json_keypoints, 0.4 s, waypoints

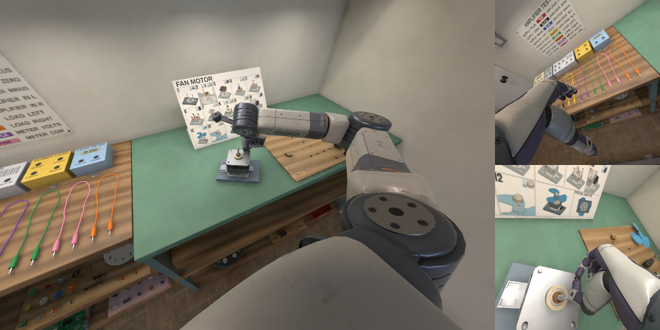R 510 -341 80, 0 10 -99, 52 -85 -9, 0, tips 17 35 106, 19 55 108, 6 45 63, -10 43 56, -22 42 51. L 380 401 304, 0 0 -100, -100 0 0, 96, tips 15 12 123, 21 -106 124, 4 -106 125, -13 -107 122, -28 -104 102. Base. Camera 114 -47 529, 55 -40 -73, -59 -81 0
{"right": {"points": [510.3, -353.0, 199.1, 504.7, -332.2, 80.6, 515.2, -349.2, 78.8], "thumb": [17.3, 35.1, 105.9], "index": [18.8, 54.9, 107.6], "middle": [6.3, 45.4, 63.0], "ring": [-10.0, 42.9, 55.6], "little": [-22.0, 42.1, 50.7]}, "left": {"points": [380.1, 400.8, 423.9, 322.2, 400.6, 303.9, 438.2, 400.7, 303.9], "thumb": [15.1, 12.0, 123.1], "index": [21.1, -105.7, 124.2], "middle": [4.0, -106.2, 125.3], "ring": [-12.5, -106.9, 121.5], "little": [-28.1, -104.4, 102.2]}, "base": [0.0, 0.0, 0.000]}

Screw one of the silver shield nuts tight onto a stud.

{"right": {"points": [514.4, -355.0, 199.5, 500.8, -337.0, 81.0, 524.0, -345.9, 79.6], "thumb": [17.3, 32.6, 105.9], "index": [17.8, 58.9, 107.6], "middle": [6.3, 44.6, 63.5], "ring": [-10.1, 43.1, 55.6], "little": [-21.3, 41.3, 51.1]}, "left": {"points": [380.5, 400.2, 424.0, 322.4, 400.1, 304.0, 438.4, 400.2, 304.0]}, "base": [0.0, -0.1, 0.000]}
